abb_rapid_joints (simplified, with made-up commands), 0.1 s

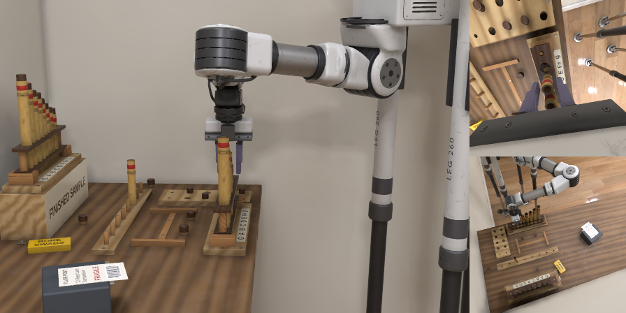R joints -21 100 100 135 90 75 -4, 479 -244 882, 0 -1 -100, -94 33 0, 33. Torso joints 655. Base. Camera 898 1299 1308, -26 -93 -24, -96 27 -1
MoveAbsJ [-20.6,100.2,99.9,134.7,89.7,75.2,-3.7], v10, fine, tool0;
g_MoveTo 33.3;
Set_torso [654.9];
Set_base [0.0,0.0,0.0];

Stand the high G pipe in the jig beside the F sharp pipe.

MoveAbsJ [-21.3,101.7,96.7,134.8,86.4,76.5,-2.8], v150, fine, tool0;
Set_base [0.0,0.2,0.0];
